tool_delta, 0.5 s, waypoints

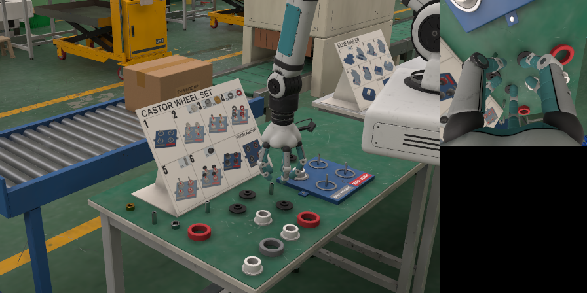R 167 630 1302, 0 100 0, -44 0 -90, 50, tips 0 -33 146, 32 -11 147, 20 27 147, -19 26 146, -31 -10 146. Base. Camera 722, 0 39 92, 100 -1 0

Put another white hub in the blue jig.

R495605521499500500501t500500500i500500500m500501500r500501500l500500500 B500500500
